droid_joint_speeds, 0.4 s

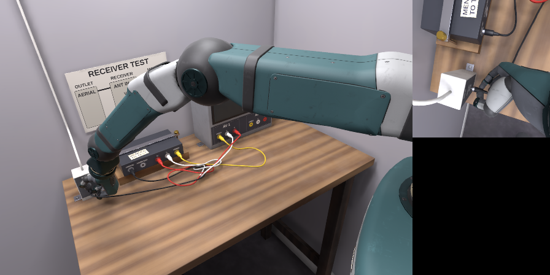R joints -7 78 52 23 150, 826 104 44, 78 41 -48, -29 -44 -85, 0, tips 17 35 106, 19 56 108, 6 45 63. Torso joints 717. Camera 151 368 568, 54 -66 -52, -80 -59 -8

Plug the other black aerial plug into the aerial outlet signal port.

[0.01, 0.05, -0.11, 0.06, -0.01, 1.00, 0.000, 0.000, 0.000, 0.000, 0.000, 0.000, 0.000, 0.000, 0.000, 0.000]
